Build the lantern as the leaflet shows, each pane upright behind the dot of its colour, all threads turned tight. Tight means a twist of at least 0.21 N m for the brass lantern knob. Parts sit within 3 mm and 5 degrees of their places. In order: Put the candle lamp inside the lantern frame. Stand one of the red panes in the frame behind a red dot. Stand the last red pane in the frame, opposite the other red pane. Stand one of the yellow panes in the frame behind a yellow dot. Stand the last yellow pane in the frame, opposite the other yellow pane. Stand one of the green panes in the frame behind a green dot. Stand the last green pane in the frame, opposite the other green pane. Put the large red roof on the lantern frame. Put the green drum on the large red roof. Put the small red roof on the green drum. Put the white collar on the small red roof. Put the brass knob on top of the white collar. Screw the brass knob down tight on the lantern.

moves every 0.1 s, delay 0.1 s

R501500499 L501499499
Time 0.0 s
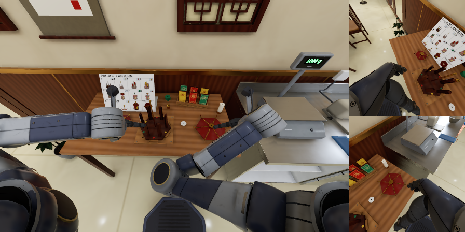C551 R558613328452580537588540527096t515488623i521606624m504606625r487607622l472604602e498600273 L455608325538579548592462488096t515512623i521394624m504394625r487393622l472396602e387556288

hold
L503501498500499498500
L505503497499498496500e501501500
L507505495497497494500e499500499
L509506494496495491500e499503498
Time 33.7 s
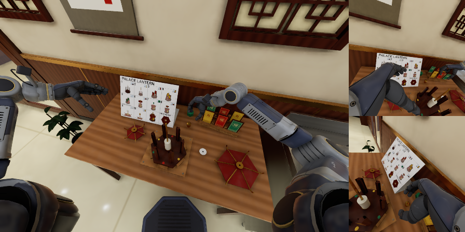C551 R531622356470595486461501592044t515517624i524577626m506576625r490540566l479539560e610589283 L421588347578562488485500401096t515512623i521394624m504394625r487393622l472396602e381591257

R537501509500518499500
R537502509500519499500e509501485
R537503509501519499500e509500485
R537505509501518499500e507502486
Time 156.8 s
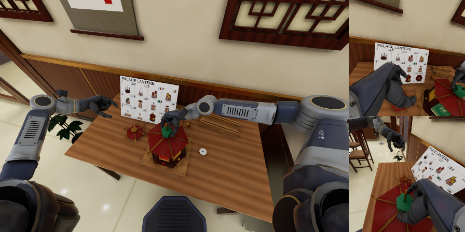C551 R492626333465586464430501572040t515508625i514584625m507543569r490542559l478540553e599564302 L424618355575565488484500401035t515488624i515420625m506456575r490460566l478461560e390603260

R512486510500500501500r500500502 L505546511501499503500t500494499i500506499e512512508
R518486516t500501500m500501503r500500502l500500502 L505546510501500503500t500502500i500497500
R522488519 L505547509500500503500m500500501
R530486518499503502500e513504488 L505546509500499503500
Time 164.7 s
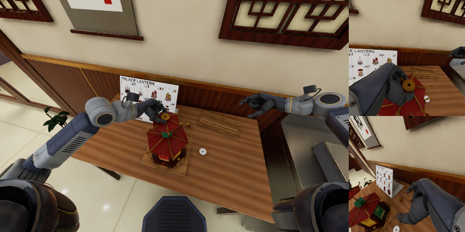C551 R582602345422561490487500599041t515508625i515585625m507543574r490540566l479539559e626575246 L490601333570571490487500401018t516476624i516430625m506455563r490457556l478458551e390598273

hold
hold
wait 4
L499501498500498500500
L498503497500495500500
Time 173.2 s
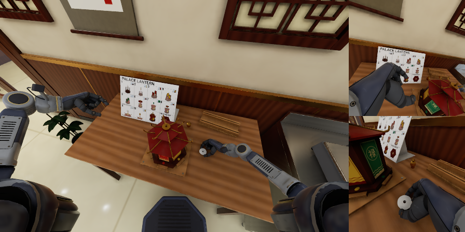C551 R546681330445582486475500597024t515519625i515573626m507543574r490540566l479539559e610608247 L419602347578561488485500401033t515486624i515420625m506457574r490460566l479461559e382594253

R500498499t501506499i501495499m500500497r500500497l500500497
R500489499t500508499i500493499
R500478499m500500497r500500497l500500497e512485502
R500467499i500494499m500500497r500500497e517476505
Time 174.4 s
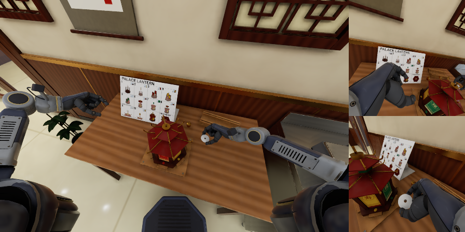C551 R540637330445582486475500597020t515522624i515570625m507544567r490541559l478541554e626572257 L419602347578561488485500401033t515486624i515420625m506457574r490460566l479461559e382594253

R475454500e499464522
R471456500
R467460501
R463464501
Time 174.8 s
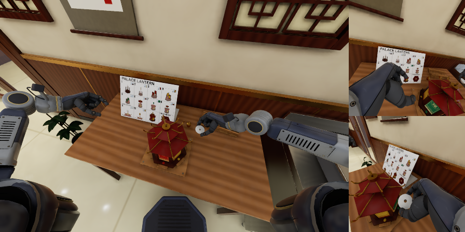C551 R528617331445582486475500597020t515522624i515570625m507544567r490541559l478541554e624557268 L419602347578561488485500401033t515486624i515420625m506457574r490460566l479461559e382593253

R459468501
R456474502
R454480502e475493542
R455488502e470498542
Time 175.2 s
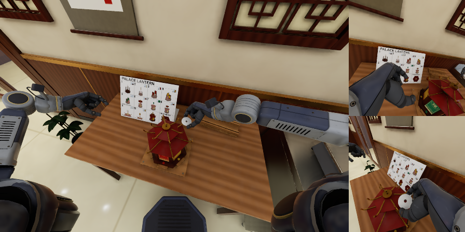C551 R510605332444582486475500597020t515522624i515570625m507544567r490541559l478541554e615552285 L419602347578561488485500401033t515486624i515420625m506457574r490460566l479461559e382593253

R458495501e469504538
R470502500
R484507499
R494506499
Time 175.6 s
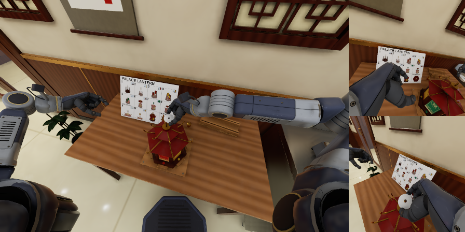C551 R494603333444582486475500597020t515522624i515570625m507544567r490541559l478541554e606555297 L419602346578561488485500401033t515486624i515420625m506457574r490460566l479461559e382593253

R498503499
hold
hold
hold
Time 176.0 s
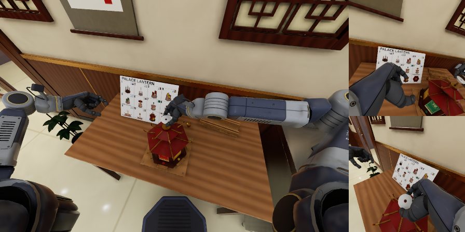C551 R492605333444582486475500597020t515522624i515570625m507544567r490541559l478541554e605556298 L419602346578561488485500401033t515486624i515420625m506457574r490460566l479461559e382594253

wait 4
R501499498
R502499498
hold
hold
hold
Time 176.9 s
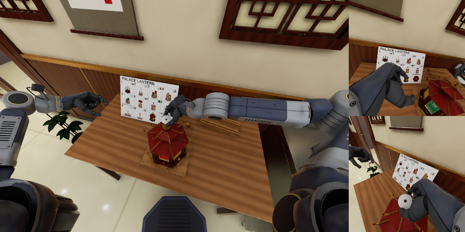C551 R493605333444582486475500597020t515522624i515570625m507544567r490541559l478541554e605556297 L419602346578561488485500401033t515486624i515420625m506457574r490460566l479461559e382594253

R500501499498501498500
R499502498493501495500
R499503498491500494500e487482509
hold
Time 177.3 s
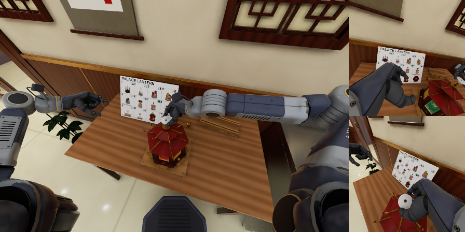C551 R492606332449583479476509597020t515522624i515570625m507544567r490541559l478541554e602551300 L419602346578561488485500401033t515486624i515420625m506457574r490460566l479461559e382594253

R501502498
R502503498500500500500
R501504499
R501505499
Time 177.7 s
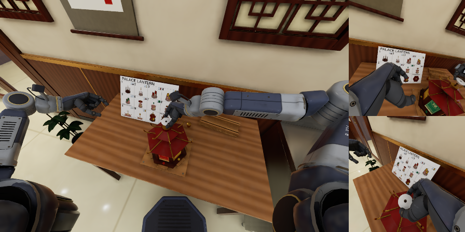C551 R492608332450584478476511597020t515522624i515570625m507544567r490541559l478541554e601552300 L419602346578561488485500401033t515486624i515420625m506457574r490460566l479461559e382594253

R501505499
R501504499
R501504499
R501504499
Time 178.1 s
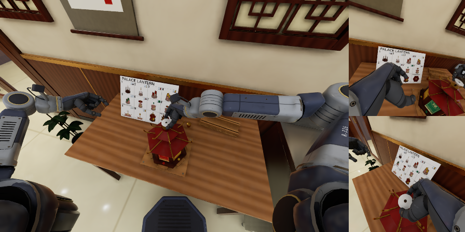C551 R493610332450584478476511597020t515522624i515570625m507544567r490541559l478541554e601553300 L419602346578561488485500401033t515486624i515420625m506457574r490460566l479461559e382594253

R501504499
R501504498
R501504498
R501504499
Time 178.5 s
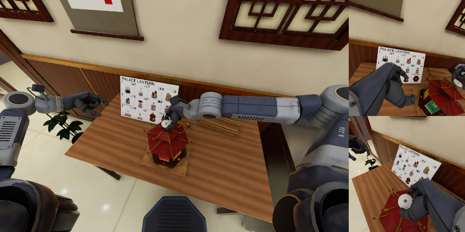C551 R492612332450584478476511597020t515522624i515570625m507544567r490541559l478541554e601555301 L419602346578561488485500401033t515486624i515420625m506457574r490460566l479461559e382594253

R501504499
R501505499
R501504499
hold
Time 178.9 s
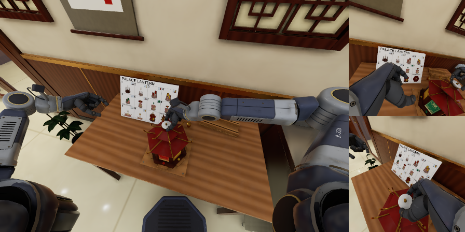C551 R492614332450584478476511597020t515522624i515570625m507544567r490541559l478541554e601557301 L419602346578561488485500401033t515486624i515420625m506457574r490460566l479461559e382594253

hold
Rt499505499i501495499
Rt500502500i501498500
Rt500499500i500501500
Rt501498500i500502500
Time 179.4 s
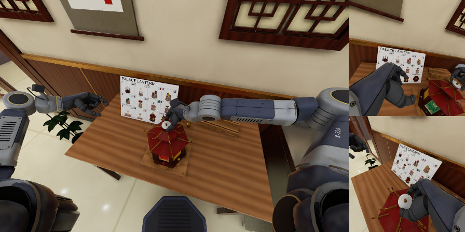C551 R493614332450584478476511597021t514521625i515570625m507544567r490541559l478541554e601557301 L419602346578561488485500401033t515486624i515420625m506457574r490460566l479461559e382594253

Rt500497500i499503500
Rt500496500i500504500
Rt500492500i500509500m500500503r500500502l500500502
Rt500494500m500500505r500498503l501498503
